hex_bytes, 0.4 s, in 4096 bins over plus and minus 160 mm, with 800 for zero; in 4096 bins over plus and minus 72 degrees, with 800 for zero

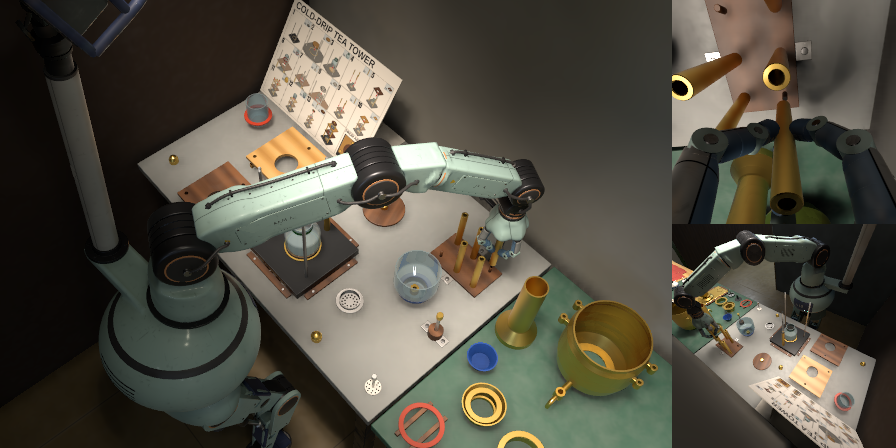R 388 1414 888, 0 100 0, 100 0 8, 10, tips 0 -13 145, 12 7 146, -11 5 145. Base. Camera 2256, 0 83 56, 100 -1 0

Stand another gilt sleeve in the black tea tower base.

84C5B03748008039A1FFF800800800800800800800800800800800800
